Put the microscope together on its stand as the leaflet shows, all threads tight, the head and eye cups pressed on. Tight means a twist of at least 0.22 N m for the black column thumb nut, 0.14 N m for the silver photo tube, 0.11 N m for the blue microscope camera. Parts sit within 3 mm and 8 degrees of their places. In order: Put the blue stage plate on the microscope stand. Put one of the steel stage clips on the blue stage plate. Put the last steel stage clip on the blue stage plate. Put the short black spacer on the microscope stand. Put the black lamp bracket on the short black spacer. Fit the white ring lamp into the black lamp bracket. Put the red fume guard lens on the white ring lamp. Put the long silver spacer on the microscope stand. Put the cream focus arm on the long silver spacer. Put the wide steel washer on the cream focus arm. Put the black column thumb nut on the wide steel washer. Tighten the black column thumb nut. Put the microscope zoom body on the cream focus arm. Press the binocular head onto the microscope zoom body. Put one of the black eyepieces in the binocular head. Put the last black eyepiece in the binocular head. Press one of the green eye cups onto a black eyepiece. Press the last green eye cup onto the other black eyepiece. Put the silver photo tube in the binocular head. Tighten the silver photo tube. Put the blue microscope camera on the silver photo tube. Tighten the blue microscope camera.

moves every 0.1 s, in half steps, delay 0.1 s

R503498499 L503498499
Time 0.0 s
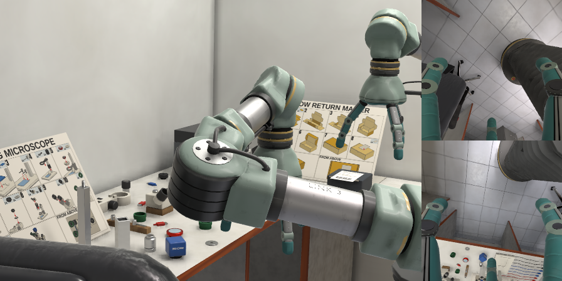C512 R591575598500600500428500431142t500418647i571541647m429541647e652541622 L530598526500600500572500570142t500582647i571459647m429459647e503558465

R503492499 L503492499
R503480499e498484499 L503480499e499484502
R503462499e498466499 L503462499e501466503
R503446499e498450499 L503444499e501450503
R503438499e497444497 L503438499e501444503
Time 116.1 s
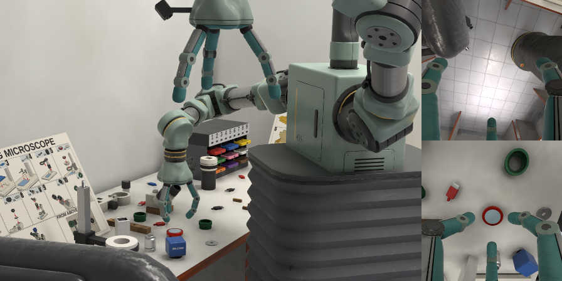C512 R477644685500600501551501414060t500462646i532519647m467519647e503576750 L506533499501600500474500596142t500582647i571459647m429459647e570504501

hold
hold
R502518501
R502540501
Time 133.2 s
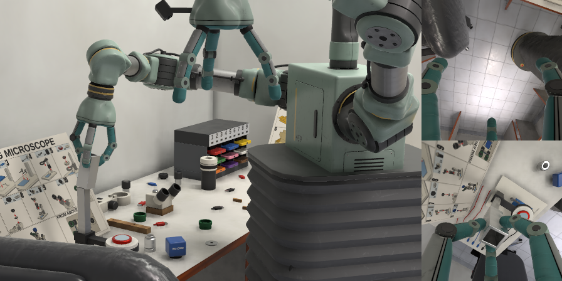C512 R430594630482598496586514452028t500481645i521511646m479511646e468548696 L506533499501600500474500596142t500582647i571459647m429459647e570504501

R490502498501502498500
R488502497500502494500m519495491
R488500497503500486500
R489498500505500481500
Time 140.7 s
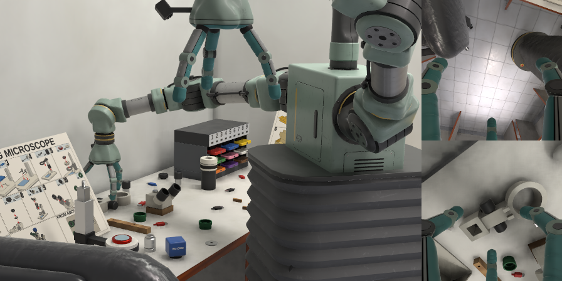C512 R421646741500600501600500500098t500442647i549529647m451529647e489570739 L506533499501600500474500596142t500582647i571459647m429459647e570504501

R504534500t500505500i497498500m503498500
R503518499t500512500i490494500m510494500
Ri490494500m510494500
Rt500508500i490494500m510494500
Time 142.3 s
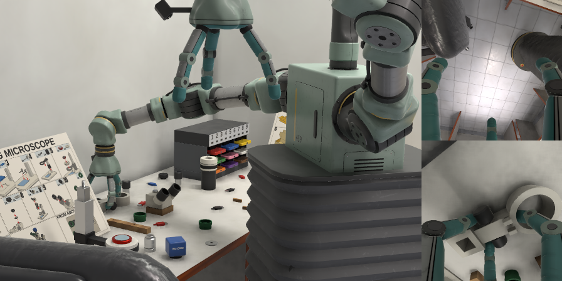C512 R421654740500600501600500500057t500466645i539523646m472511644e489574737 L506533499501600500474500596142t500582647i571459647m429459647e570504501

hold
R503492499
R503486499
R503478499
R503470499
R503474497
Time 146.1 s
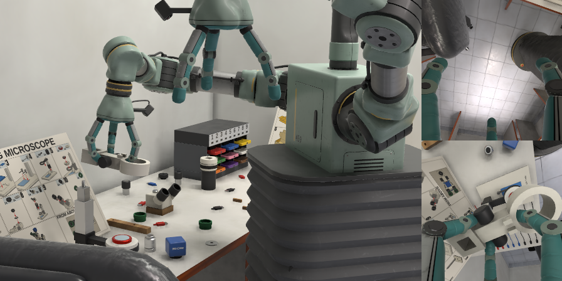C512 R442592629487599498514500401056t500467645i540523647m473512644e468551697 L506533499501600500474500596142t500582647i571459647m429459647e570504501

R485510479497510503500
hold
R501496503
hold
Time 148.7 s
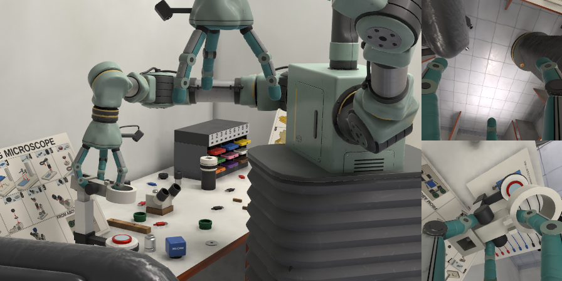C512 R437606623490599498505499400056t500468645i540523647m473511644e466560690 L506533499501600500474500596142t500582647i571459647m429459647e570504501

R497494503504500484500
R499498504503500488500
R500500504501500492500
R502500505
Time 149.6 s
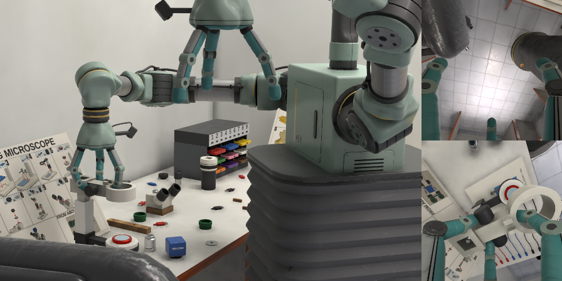C512 R437606623500600500505500400056t500468645i539523647m473512645e466558686 L506533499501600500474500596142t500582647i571459647m429459647e570504501

R503500503
R503506503
R503512503
R503516503
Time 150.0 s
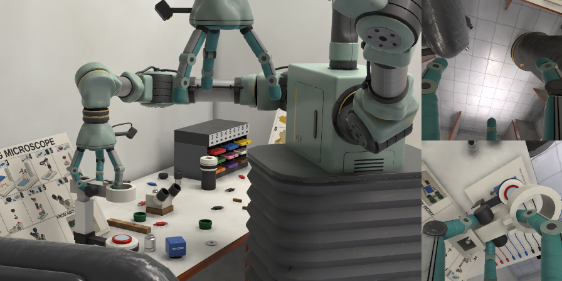C512 R436607623500600500505500400056t500468645i540523647m473512644e466559686 L506533499501600500474500596142t500582647i571459647m429459647e570504501

R503516503
R503516503
R503512503502500501500
R506508502501500503500
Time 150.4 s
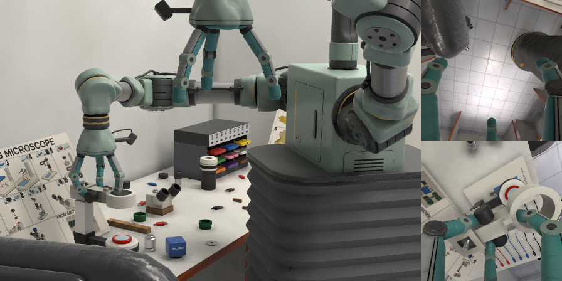C512 R437611623500600500504500400056t500468645i540523647m473512644e466561686 L506533499501600500474500596142t500582647i571459647m429459647e570504501

R506502502501500503500
R506500502501500503500
hold
hold
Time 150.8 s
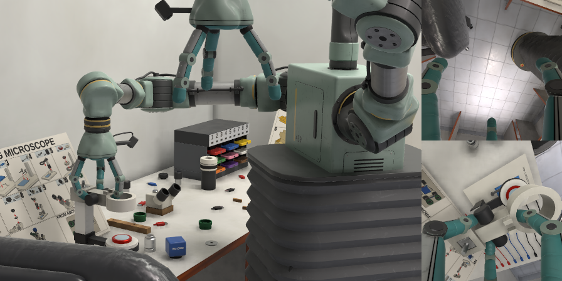C512 R437612623498600501505501400056t500468645i540523647m473512644e466562686 L506533499501600500474500596142t500582647i571459647m429459647e570504501

R505502504t500509497i479486494m513496495
Rt500503499i493495499m505499499
Rt500499500i501500500m499500500
R503500503t500498500i502501500m498501500
R504484501t500497500i502501500m497502500
R504462501t500499500i499500500m499500500
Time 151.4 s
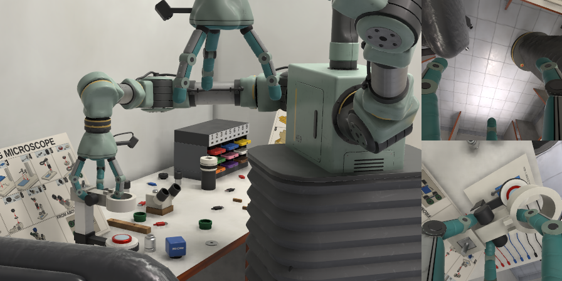C512 R437612623498600501505501400060t500466645i542525647m472512644e466562686 L506533499501600500474500596142t500582647i571459647m429459647e570504501

R506436502t500493500i504502500m494504500
R509424506t500484501i511506500m483512501
R517428511t500476501i518510499m476517501
R524442516500502500500t500473501i522512499m474517501
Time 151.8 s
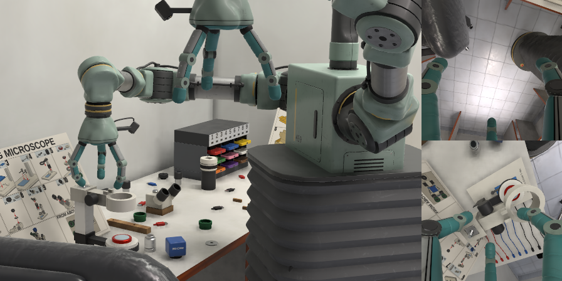C512 R437602623498600501505501400081t500454646i548528647m461520646e466556686 L506533499501600500474500596142t500582647i571459647m429459647e570504501

R527456519t500472500i520511499m476516500
R526468517t500479500m480512500
R517480511t500488500m488508500
R509490506t500493500
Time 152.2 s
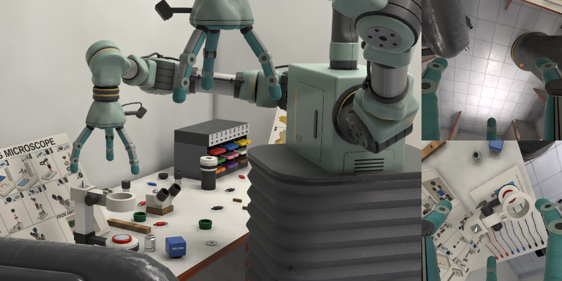C512 R442594625498600501504501400142t500422647i571541646m431539646e467550689 L506533499501600500474500596142t500582647i571459647m429459647e570504501

hold
hold
hold
Rt500501500 B499500499
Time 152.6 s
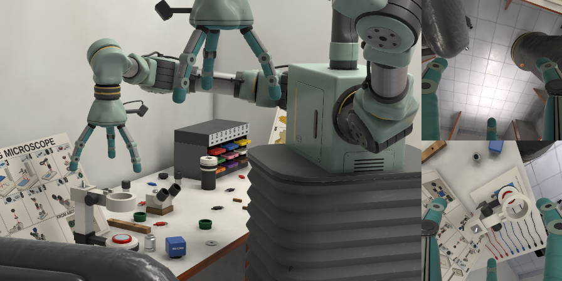C512 R442594626499600501504501400142t500417647i571541646m429541647e467550690 L506533499501600500474500596142t500582647i571459647m429459647e570504501

B492500492
R503498503 B478502478
B462503463
B450505451
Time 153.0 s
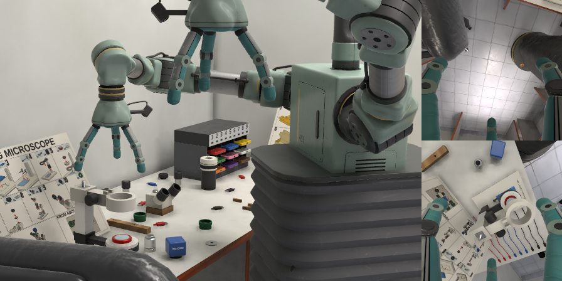C512 R446595632499600502500502400142t500418647i571541646m429541647e472550694 L504534503502600500477500597142t500582647i571459647m429459647e571504502

B443505445
B442506443
B447505448
B457504458
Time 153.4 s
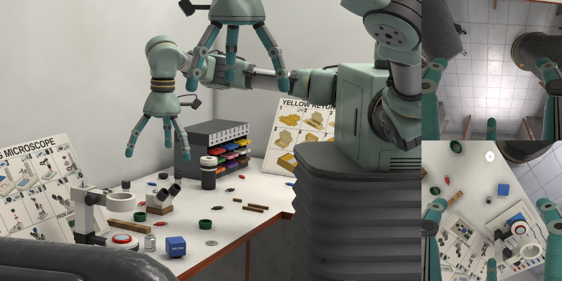C512 R474593657498600501484501401142t500418647i571541646m429541647e505550713 L513532520500600500493500600142t500582647i571459647m429459647e574504508

B471502471
B487501487
hold
hold
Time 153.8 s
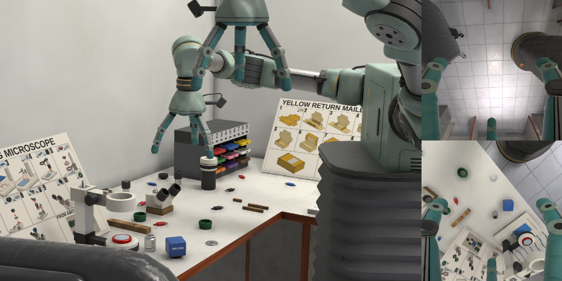C512 R486593666499600502477501403142t500418647i571541646m429541647e526550721 L514533527501600500500500600142t500582647i571459647m429459647e575504513

hold
hold
hold
hold
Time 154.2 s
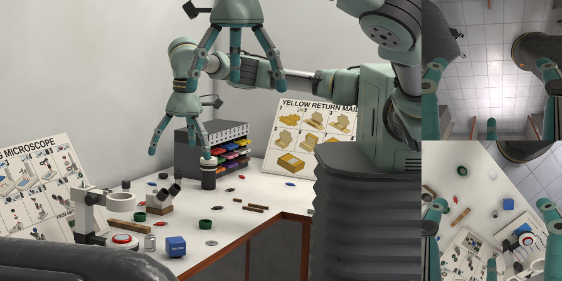C512 R484594666499600502478501403142t500418647i571541646m429541647e525550721 L513533526501600500500500600142t500582647i571459647m429459647e576504512

hold
hold
hold
hold
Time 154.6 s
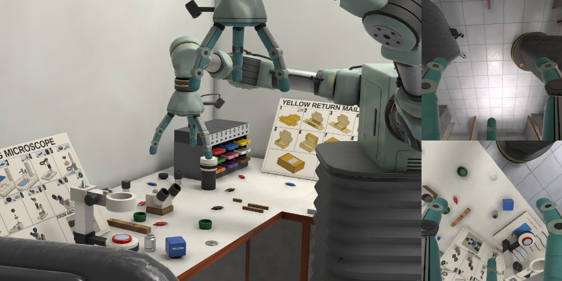C512 R485594666499600502477501403142t500418647i571541646m429541647e525550721 L513533526501600500500500600142t500582647i571459647m429459647e576504512

hold
R511518504
R519542505
R531572508 L501498503
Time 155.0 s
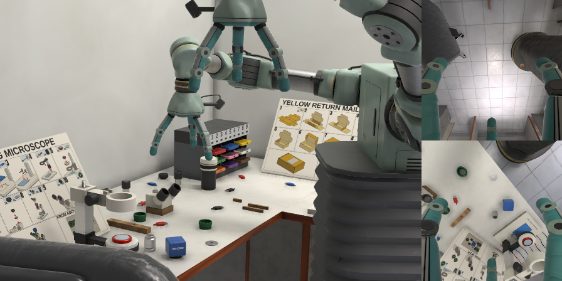C512 R485595666499600502478501403142t500418647i571541646m429541647e525550721 L514533526501600500500500600142t500582647i571459647m429459647e576504512

R539586511
R545598511
R546602509498502499500
R546606509
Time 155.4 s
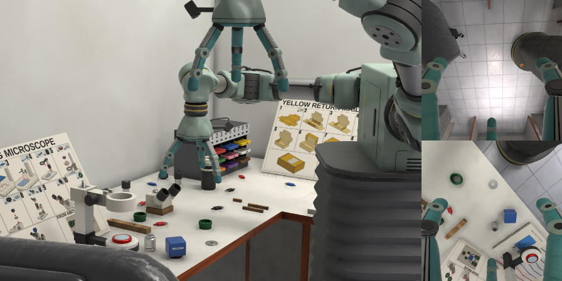C512 R492612667499600502477501403142t500418647i571541646m429541647e527561726 L513533527501600500500500600142t500582647i571459647m429459647e576504512

R545608511498502499500
R542608512498502499500
R540604514
R530592512498502499500
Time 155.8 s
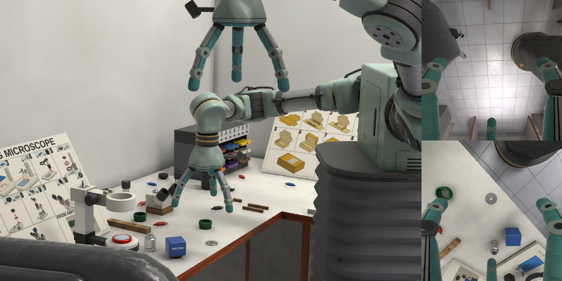C512 R499631669499600501476501403142t500418647i571541646m429541647e532576730 L513533526501600500500500600142t500582647i571459647m429459647e576504512

R520578508
R513560505
R509546506
R505526504
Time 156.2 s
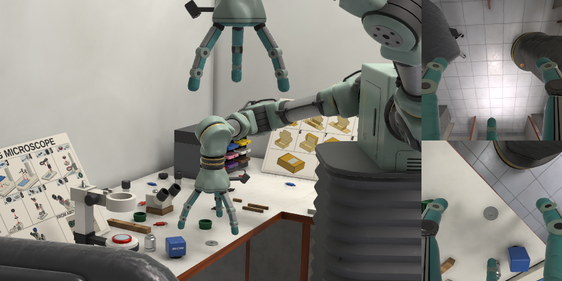C512 R503645670500600500475500403142t500418647i571541646m429541647e536586732 L513533527501600500500500600142t500582647i571459647m429459647e576504512

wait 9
R502498501
hold
hold
R502498501500502500500t500504500i495498501m504498500
Rt500512500i489494501m510494500
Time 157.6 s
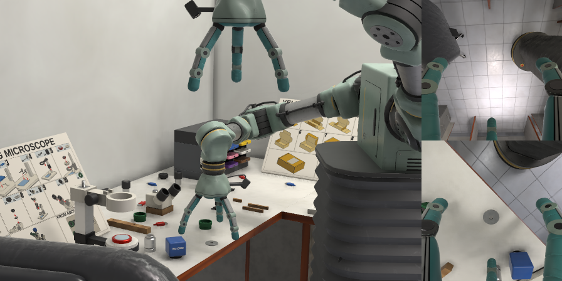C512 R503648670500600500475500403142t500418647i571541646m429541647e537588732 L513533527501600500500500600142t500582647i571459647m429459647e576504512

Ri489494500m510494500
Rt500510499i491495499m509495499
Rt500506499i491495499m509495499
Rt500505500i490494500m510494500
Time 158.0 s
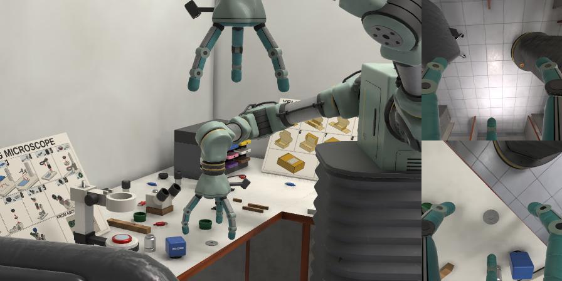C512 R503648670500600500475500403122t500431647i559534647m440535647e537588732 L513533527501600500500500600142t500582647i571459647m429459647e576504512

Rt500505500i489494500m511494500
Rt500507500i489494500m511494500
Rt500508500i490494500m511494500
Rt500508500i490494498m511494498
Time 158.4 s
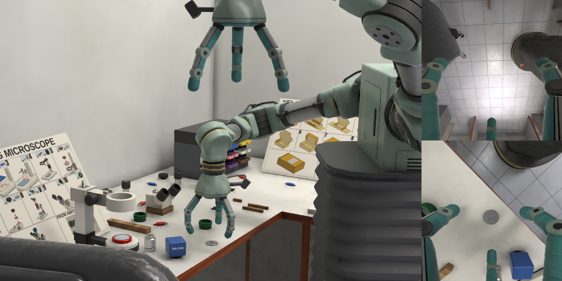C512 R503648670500600500475500403099t500438646i547528646m452528646e537588732 L513533527501600500500500600142t500582647i571459647m429459647e576504512

Rt500508500i490494494m510494494
Rt500509500i490494491m510494491
Rt500509500i488493488m511493488
Rt500512496i490494492m510494492
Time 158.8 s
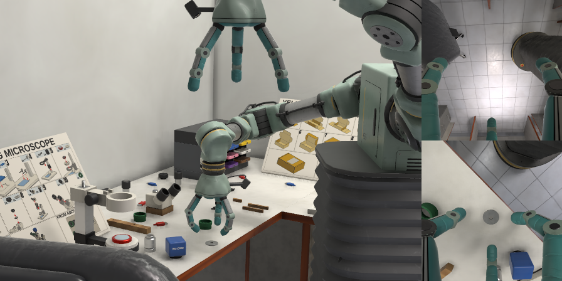C512 R503648670500600500475500403071t500448646i534520641m466520641e537588732 L513533527501600500500500600142t500582647i571459647m429459647e576504512

Rt500512492i496498495m504498495
Rt500512489i498498498m503499498
Rt500512490i498499499m502499499
Rt500509497i496497498m504497498
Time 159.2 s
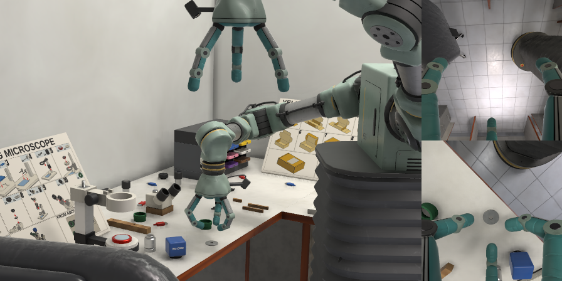C512 R503648670500600500475500403048t500463639i526515633m474515633e537588732 L513533527501600500500500600142t500582647i571459647m429459647e576504512

Rt500506501i487493494m513492494
Rt500496503i500500501m500500501
Rt500499497i503502502m497502502
R504508501t500500496
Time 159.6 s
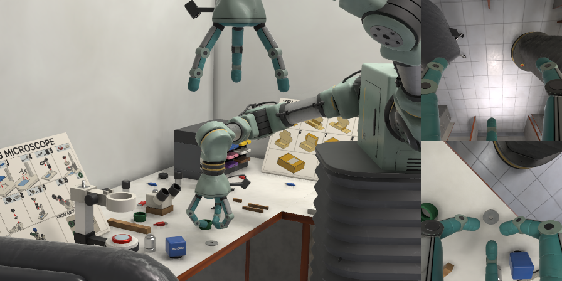C512 R503648670500600500475500403031t500471637i518510630m482510630e537588732 L513533527501600500500500600142t500582647i571459647m429459647e576504512

R503528503t500508494i497498498m503498498
R502546505t500512494i488493493m512493493
R502550505t500501500i501501500m499501500
R500546504t500496502
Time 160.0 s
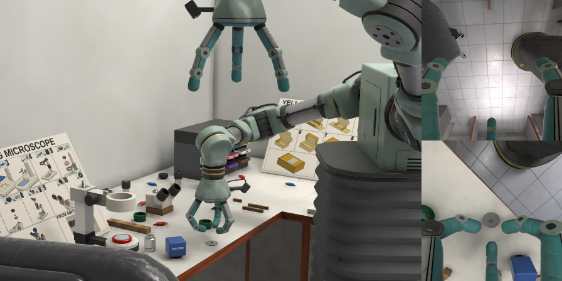C512 R503652670500600500475500403029t500476631i519511630m481511630e538591732 L513533526501600500500500600142t500582647i571459647m429459647e576504512

R501536503
R501526503t500504501i498499502m502499502
R502512501t500507500i497498501m503498501
R502502501t500507500
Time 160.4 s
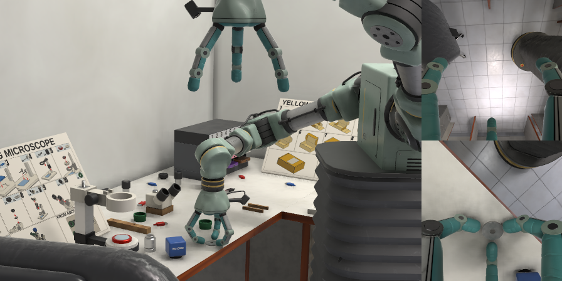C512 R503660671500600500475500403037t500474633i523513632m478513632e539595731 L513533527501600500500500600142t500582647i571459647m429459647e576504512

R503500499t500504500i496498500m504498500
R502498501t500498500i500500501m500500501
Rt500500499i498498499m503498499
R504498501t500501498i496498497m504497497
Rm504498497
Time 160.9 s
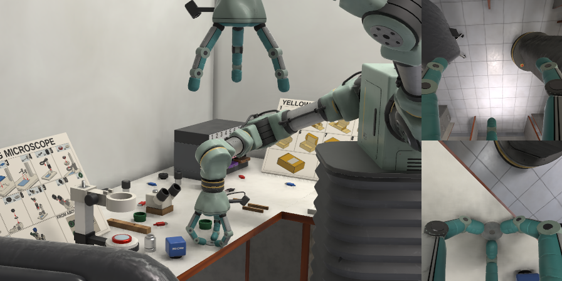C512 R503660671500600500475500403028t500479632i519511633m481511633e539595731 L513533526501600500500500600142t500582647i571459647m429459647e575504512

Rt500503499i495498498m504498498
Ri496498498
hold
Ri496497498
R502494501
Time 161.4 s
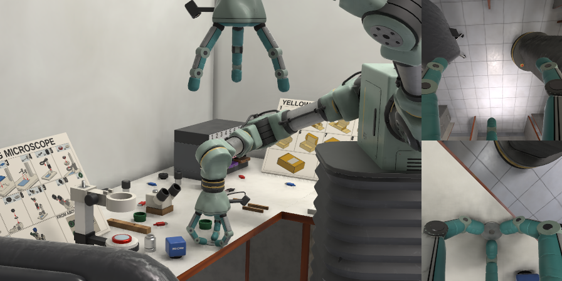C512 R503660671500600500475500403027t500479632i519511632m481511632e539595731 L513533527501600500500500600142t500582647i571459647m429459647e576504512

R502488501
R501482503
R501474503
R503474503
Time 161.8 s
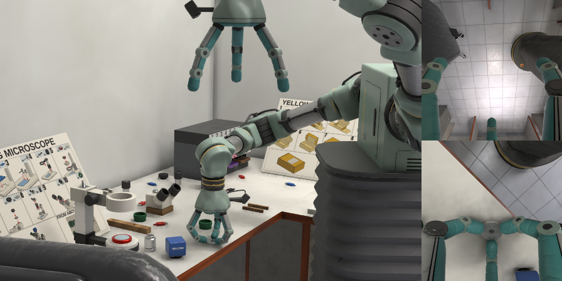C512 R503658671500600500475500403027t500479632i519511632m481511632e539594731 L513533526501600500500500600142t500582647i571459647m429459647e576504512

hold
hold
hold
R497474503
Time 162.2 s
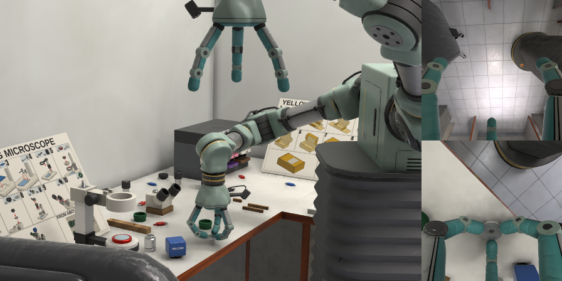C512 R503655671500600500475500403027t500479632i519511632m482511632e538593732 L513533527501600500500500600142t500582647i571459647m429459647e576504512

R491448505
R479416511
R465402518
R454390525498500506500
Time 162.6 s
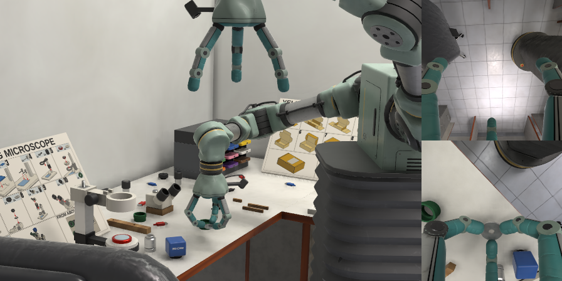C512 R501646672500600500475500403027t500479632i519511632m482511632e537588733 L513533527501600500500500600142t500582647i571459647m429459647e576504512

R450386528496498509500
R450382530494498515500
R451380532495500517500
R448382533495500519500
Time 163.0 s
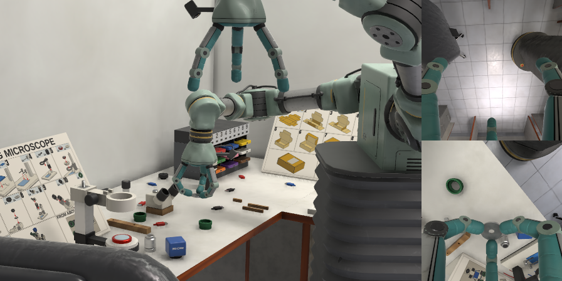C512 R491626677494600498475496403027t500479632i519511632m482511632e535576735 L513533527501600500500500600142t500582647i571459647m429459647e576504512

R449388531495500519500
R454402529495500517500
R464418527497500514500
R473436519498500510500
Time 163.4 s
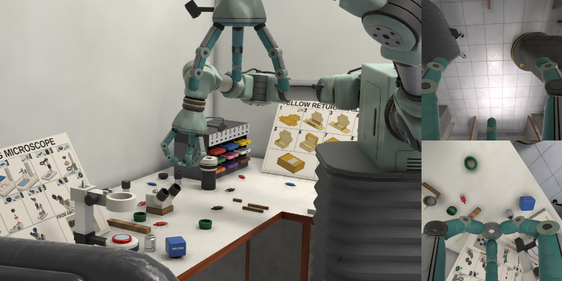C512 R482607682482598495476490403027t500479632i519511632m482510632e535565739 L513533527501600500500500600142t500582647i571459647m429459647e576504512

R482450514499500508500
R491470507
R497484503499500504500
hold
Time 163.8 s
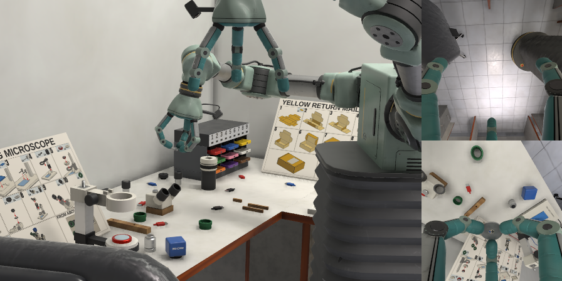C512 R478599684478597494477489403027t500479632i519511632m482510632e535559740 L513533527501600500500500600142t500582647i571459647m429459647e576504512

hold
Rt500504498i497496498m503498499
B500500501
B505497510
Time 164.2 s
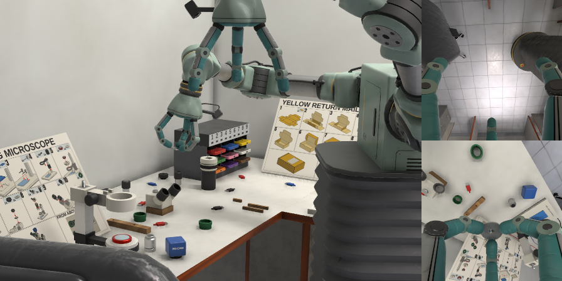C512 R478599684478597493477488403027t500479632i519510632m482510632e535559740 L513533527501600500500500600142t500582647i571459647m429459647e576504512

B513493527
R499500502 B522489545
B527487558
B530486563
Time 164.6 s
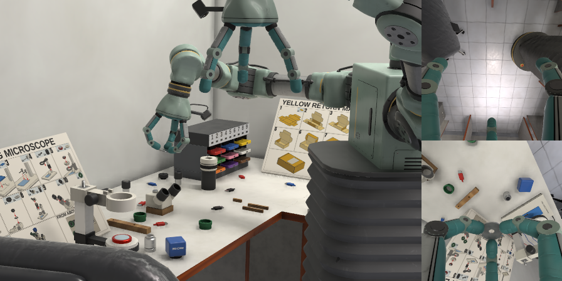C512 R468598674478597491486488402027t500479632i519510632m482511633e523560736 L518533520501600500491500600142t500582647i571459647m429459647e579504512

B529487560
B524489550
B516492533
B507495516
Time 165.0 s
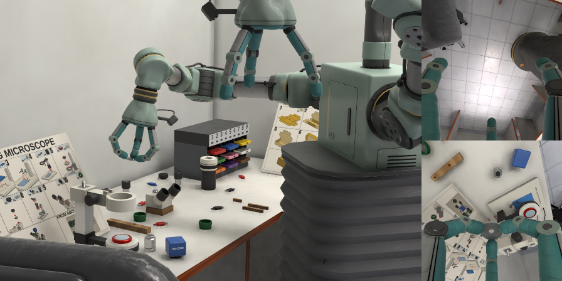C512 R451599654480597488501488401027t500479632i519510632m482511633e496559724 L524534510501600500475500597142t500582647i571459647m429459647e588504512

B506492514
B512483528
B520471546
B526464558
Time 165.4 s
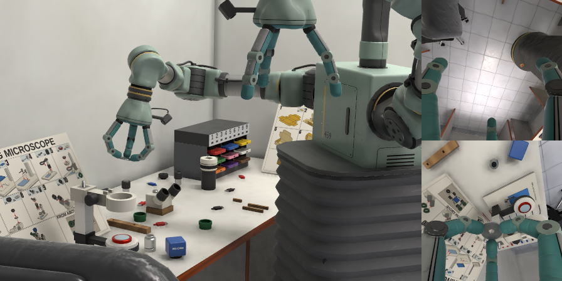C512 R448597647480597487508488401027t500479632i519510632m482511633e486559720 L531533508500600500468500595142t500582647i571459647m429459647e592504514

B530460562
Rt500504497i497498499m503497498 B529462560
B523468551
B515479535
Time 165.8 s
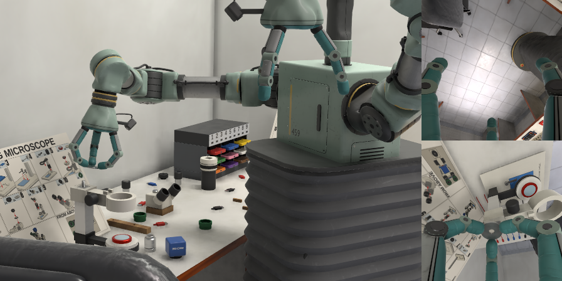C512 R430600633484597483525488404027t500479632i519510632m481511633e458560710 L534533511502600500453501588142t500582647i571459647m429459647e597504526

B507491516
hold
hold
hold
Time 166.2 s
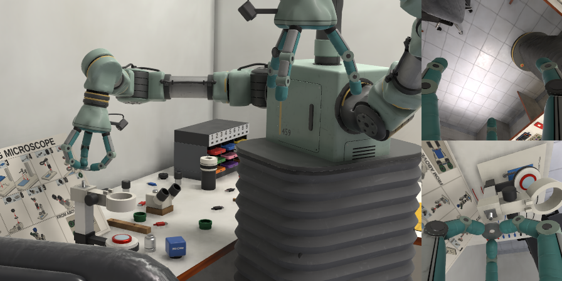C512 R428598628484597483529488405027t500480631i519510633m481511633e449559705 L539533510501600500449500586142t500582647i571459647m429459647e600504530

hold
hold
hold
Rt500503499i496498498
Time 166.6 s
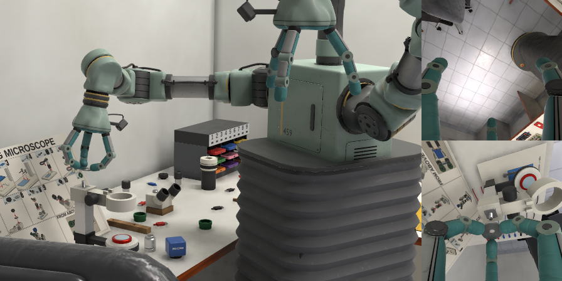C512 R428599628484597483529488405027t500480631i519510633m481511633e449560705 L538533511501600500449500586142t500582647i571459647m429459647e599504530

hold
hold
hold
hold
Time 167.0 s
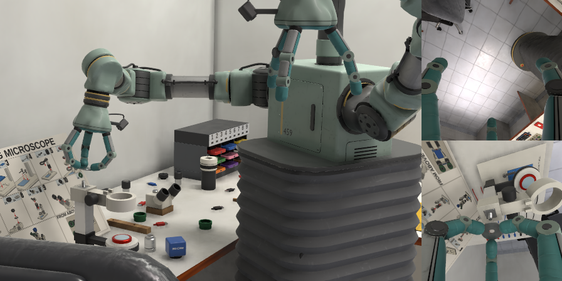C512 R428599628484597483529488405027t500479632i519510633m481511633e449559706 L539533510501600500449500586142t500582647i571459647m429459647e599504530

R500516504496500505500
R502530507490500509500
R503538508
R502528505
